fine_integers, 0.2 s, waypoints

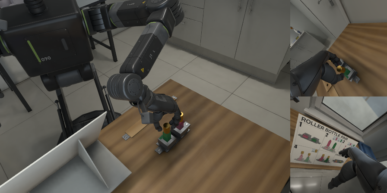R 453 -139 283, 0 0 -100, 100 0 0, 96, tips 15 -12 123, 21 106 124, 4 106 125, -13 107 122, -28 104 102. L 550 285 101, 0 -1 -100, 1 -100 1, 28, tips 15 -25 125, 23 -68 126, 6 -69 126, -10 -40 66, -22 -39 60. Base. Camera 944 115 641, -70 20 -69, 35 93 -9
45325,-13863,28273,-22209,-22199,42,9600,1495,-1204,12306,2111,10564,12424,395,10632,12533,-1254,10668,12163,-2815,10436,10223,55043,28484,10114,31359,226,56,2835,1454,-2525,12473,2339,-6837,12577,639,-6884,12568,-974,-3992,6634,-2158,-3898,5966,0,0,0

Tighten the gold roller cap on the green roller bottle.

45304,-13857,28292,-22206,-22198,53,9600,1492,-1200,12307,2112,10562,12425,393,10631,12533,-1256,10666,12164,-2816,10434,10224,55057,28501,10050,31357,160,12,2603,1454,-2725,12473,2339,-6637,12577,639,-6784,12568,-976,-3993,6637,-2141,-3899,5978,6,-2,-3
